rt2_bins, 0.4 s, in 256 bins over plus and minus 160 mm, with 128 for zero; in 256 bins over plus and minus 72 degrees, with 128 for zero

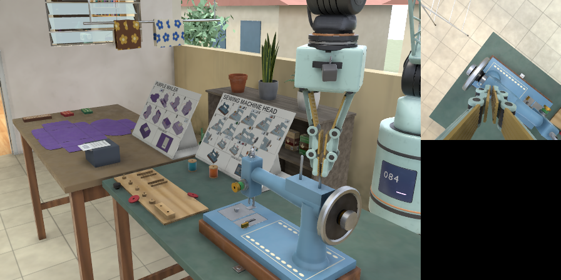R 730 150 300, 0 1 -100, 49 -87 -1, 4. Base. Camera 1348 634 610, -54 -78 -32, -82 57 -1

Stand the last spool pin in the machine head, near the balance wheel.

0 128 128 128 128 128 128 201 128 128 128
